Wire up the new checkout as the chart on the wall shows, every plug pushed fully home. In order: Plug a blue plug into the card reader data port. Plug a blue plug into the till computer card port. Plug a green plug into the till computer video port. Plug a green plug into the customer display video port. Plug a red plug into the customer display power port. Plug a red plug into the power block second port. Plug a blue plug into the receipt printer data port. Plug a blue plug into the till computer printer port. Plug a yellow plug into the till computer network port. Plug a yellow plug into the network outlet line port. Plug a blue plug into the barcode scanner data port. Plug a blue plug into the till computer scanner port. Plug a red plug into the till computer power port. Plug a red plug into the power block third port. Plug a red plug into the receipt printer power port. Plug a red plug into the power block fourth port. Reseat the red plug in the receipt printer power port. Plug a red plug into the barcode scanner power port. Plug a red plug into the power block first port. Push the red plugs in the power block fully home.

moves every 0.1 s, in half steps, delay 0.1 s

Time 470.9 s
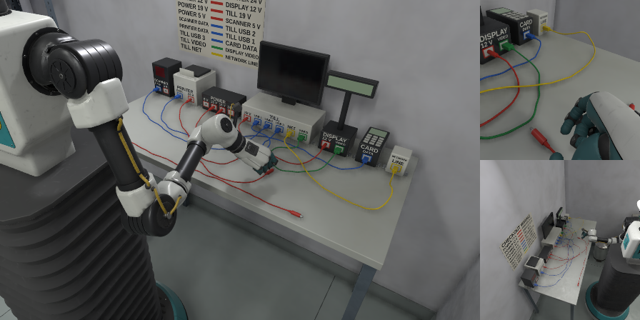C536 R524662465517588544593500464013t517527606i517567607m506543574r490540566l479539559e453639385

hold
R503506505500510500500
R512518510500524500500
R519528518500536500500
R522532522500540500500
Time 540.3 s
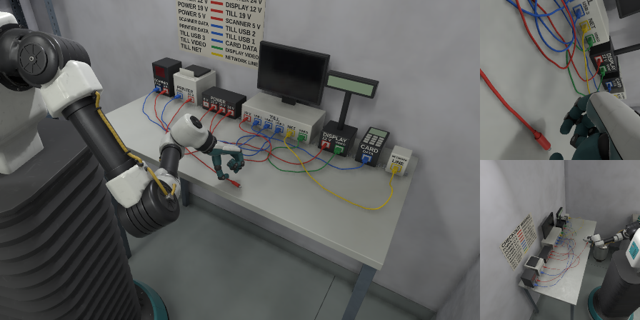C536 R502668454533588467570501571013t517527607i518567608m506544574r490540566l478539560e458622373

R510534502
R504526499t500505500i500495500
R502516498
R500508500i500495500
R498502502t500502500i500495500
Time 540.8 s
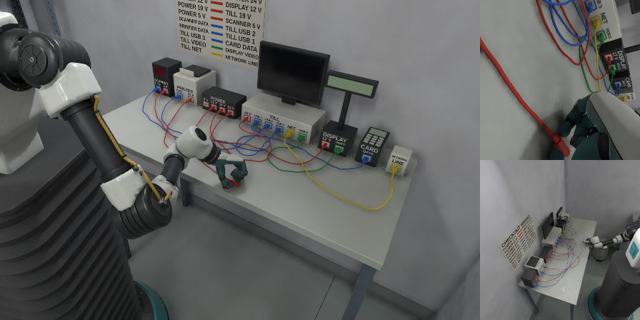C536 R504676454534588467570500572007t517531607i518563608m506544574r490540566l478539560e453625374

R498500502i500495500
Rt500502500i500495500
Rt500503499i500495500
Rt500504499i500495500
Rt501502499i501498499
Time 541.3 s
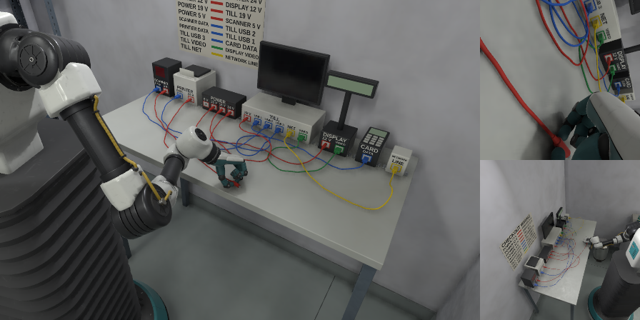C536 R504676454534588468570500572002t517534607i518557608m506544574r490540566l478539560e453625374

Rt501507496i501493496m500500497r500501498l501500498
Rt502512493i503489492r500500497
Rt502513493i503488493m500500497r500500497l501500497
Rt502514493i503487493m500500497r500500497
Rm500500497r500500497l501500498
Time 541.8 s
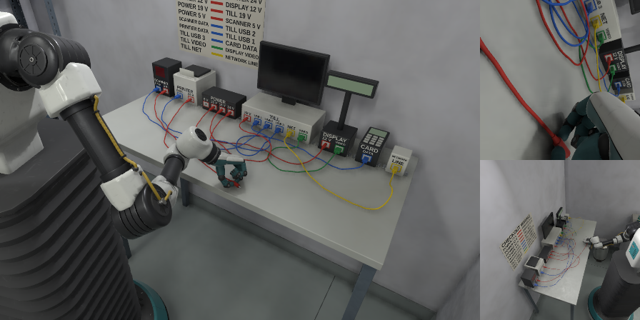C536 R504676454534588468570500572001t518534606i518557608m507544570r490540562l479539556e453625374

Rm500500497r500500497l500500498
Ri503487492m500500497r500500497l500500498
R498488502
R498466502m500500497r500501497l500501498
R496452513500490498500t501512493i503488493m500500497l500501498
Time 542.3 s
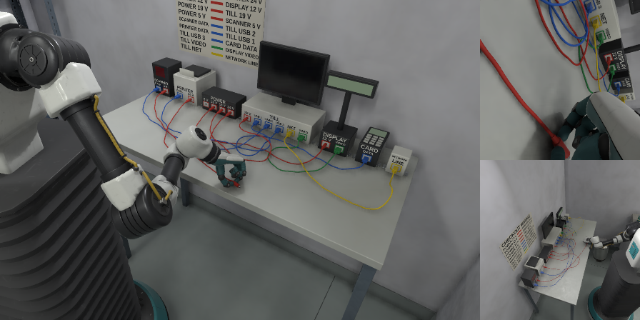C536 R504674454533588468570500572001t518534607i519556608m507544566r490540558l479540553e455624374

R493454529498476500500t500508496i502492496l500501498
R490466543498466500500t500506497i501494497m500501498r499501499
R489474551500462500500l500501499
R489480553500462500500r500502499
R489482551500462500500
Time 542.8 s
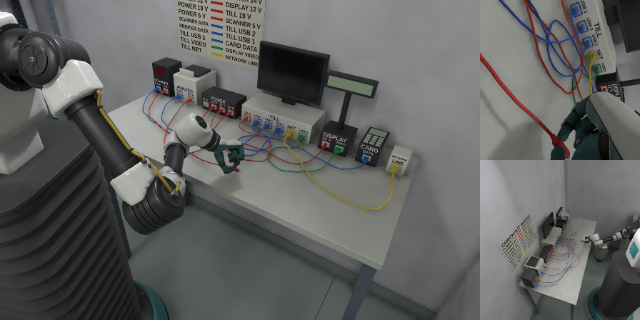C536 R503666463541588476550500586001t518534607i519556608m507545562r490542556l478541551e460621374

R489484551500460500500
R491486551502460500500
R491490551502460500500t500508496i502492496
R491494551500460500500t500509495i502491495
R489494551500460500500t501511494i502490493
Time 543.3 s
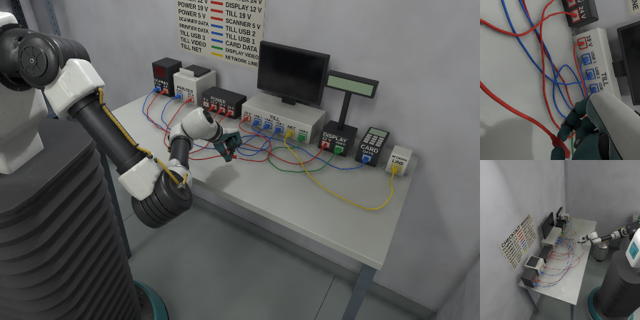C536 R501663476547588492518500598001t518534607i519556608m507545562r490543556l478542551e464619377

R489496553500460500500t501512494i501488493
R491496553500460500500t501513493i502487492
R491498551500462502500t502513493i501487491
R491498551500460502500t503514494i499486491
R491498551502460500500
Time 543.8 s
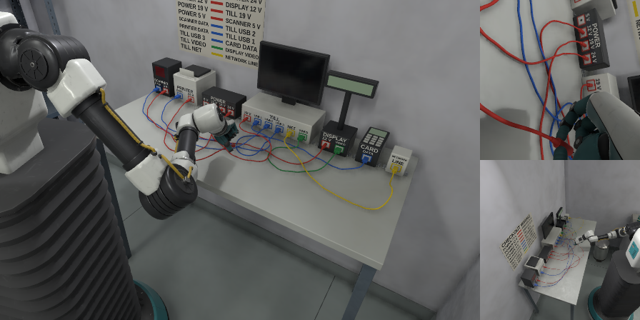C536 R499663490546588507483501598000t516535606i519556608m507545562r490543556l478542551e466621384

R491498551502460500500
R491498551500460500500
R491498551500460500500
R493500552500460500500
R493502552500460500500
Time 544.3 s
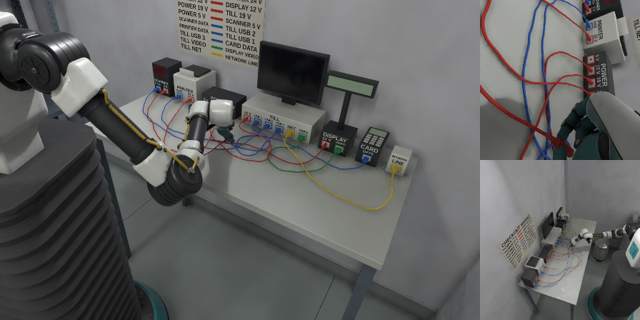C536 R497664505540588525447500585000t516535606i518556609m507545562r490543556l478542551e467623399

R493504550500460500500
R491508549500460500500
R492512547500460500500
R494514548500460500500
R494516548500460500500
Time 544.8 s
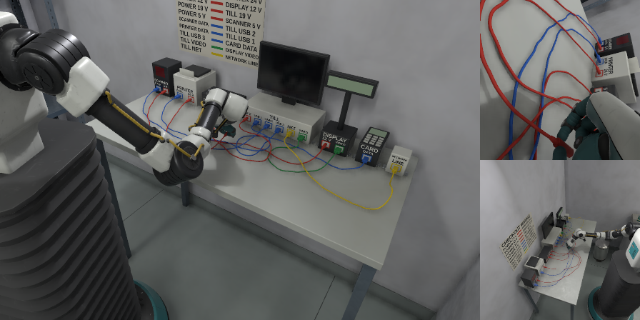C536 R495666517530588536423500564000t516535606i518556609m507545562r490543556l478542551e466624413

R494516548500460500500
R494516548500460500500
R493516537500470500500
R493520519500484500500
R496524501t504512494i503487490
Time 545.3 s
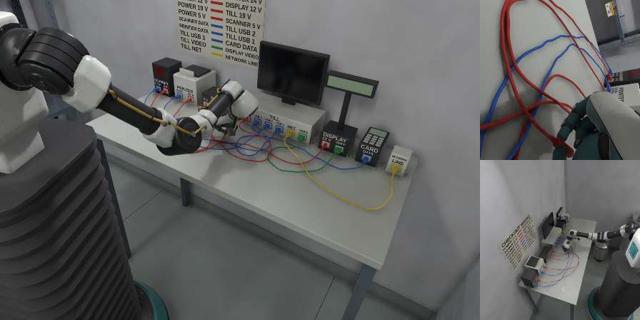C536 R494672529517588544407500536000t516535606i518556609m507545562r490543556l478542551e463618438

R499522496t503507497i502490493
R499516496t503506498i502492494
hold
hold
Rt501508497i501491495
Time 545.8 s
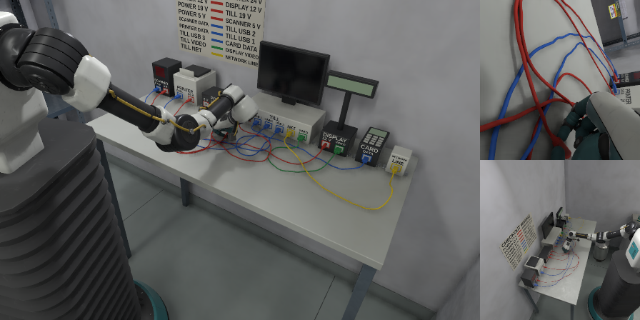C536 R494676529517588544407500536001t518534607i519556608m507545562r490543556l478542551e462618439

Rt502510496i502490494
Rt502511495i503489493
Rt502513494i502487491
Rt502514493i501486491
Rt502512494i503487492
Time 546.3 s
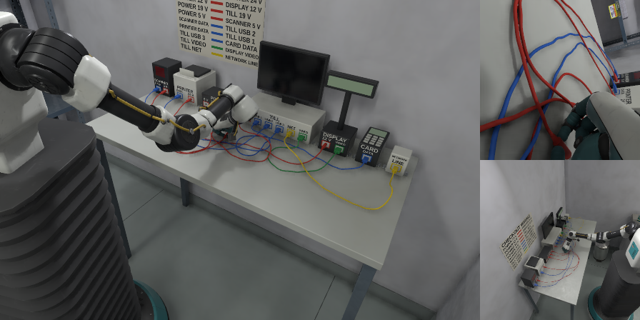C536 R494676529517588544407500536001t518534607i519556608m507545562r490543556l478542551e462618439

Rt502514494i503486491
Rt502514493
Rt501509496i502491495
Rt500501499i500498499
Rt500498500i499502500
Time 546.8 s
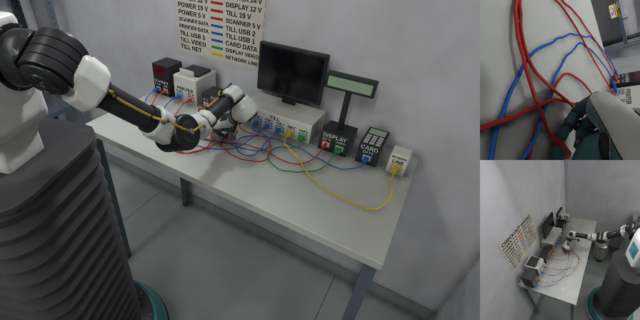C536 R494676529517588544407500536001t518534607i519556608m507545562r490543556l478542551e462618439

Rt500496501i499504500
Rt500492500i499510500m500500502r500499501l500499501
R496500497t500491501i499512500m500499506r500499502l501498503
Rt500491501i499511500m500498507r500498506l501498505
Rt499494500i499507500m500499507r500499504
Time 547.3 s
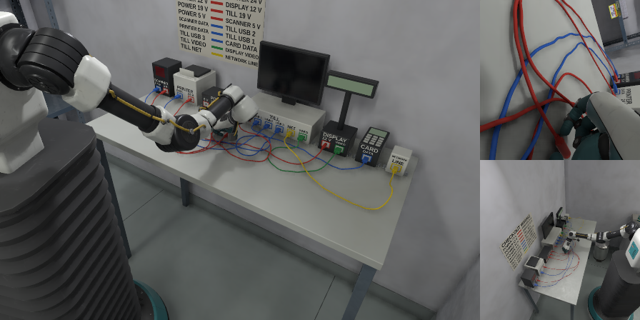C536 R494676529517588544407500536016t518525606i517568607m507543568r490541559l479540554e462618439

R498498498t499499500i499502500m500500506r500499507l500500506
R498496498t500504499i500497499l500500503
R498492498t501510498i502491498m500500499r500500501l500501500
R498484498t501514496i502487496m500500497r500500497l501500497
R497476495t501511496i502489496m500500497l501500497
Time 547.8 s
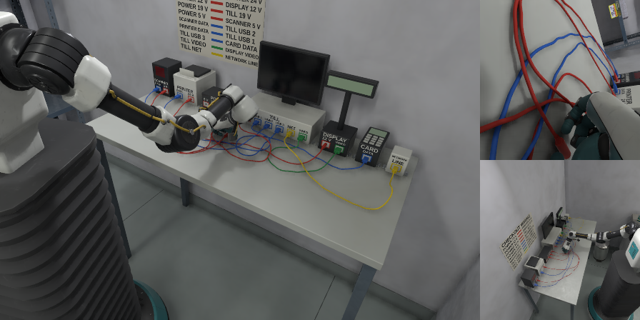C536 R494675529517588544407500537005t518532604i519562605m507543571r491540563l479540557e462619439

R495472495t500495502i499505503m500500503r500500502l500499502
R495474495493502503500m500500502
R498482500479512513500m500500502l500500503
R499488504470522521500m499500501r499500501
R499492506465532524500
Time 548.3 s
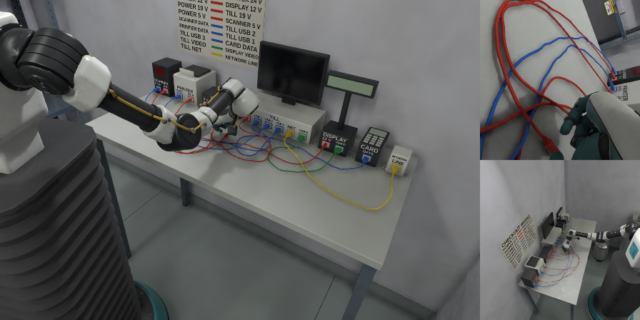C536 R494671528513594532410497544012t518527606i518566608m506543573r490540565l479539559e463616442

R497492504463540524500
R497492504464546522500
R496492501464554520500
R496492501461564515500
R496490501459572511500
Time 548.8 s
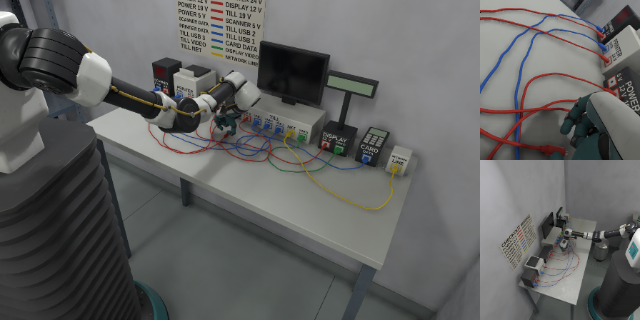C536 R493671528500600500433500575013t518527606i518567608m506543574r490540566l479539560e462611451

R496490501459580505500
R494490499460588497500
R492490497464592487500
R491488496469596480500
R489488494479598472500
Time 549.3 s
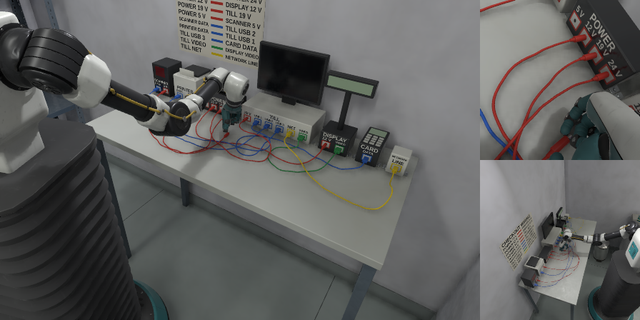C536 R492669527488594469509532594013t518527606i518567608m506543574r490540566l479539560e453616453

R489486492486602465500
R488486488496604463500
R488484488509602463500
R486486485518596465500
R486486485526588468500
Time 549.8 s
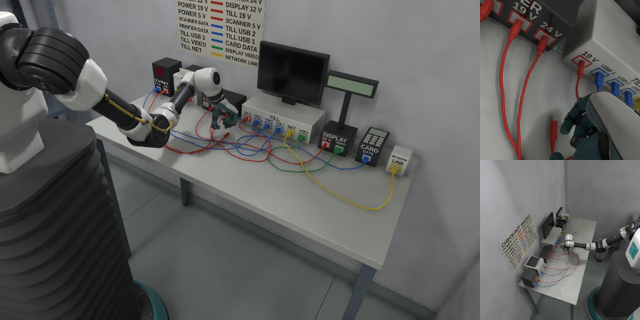C536 R490666525491598480586517548013t518527606i518567608m506543574r490540566l479539560e437625451

R488488486533580475500
R488488486538572480500
R488490486541564485500
R488492486541556489500
R490492486542548493500
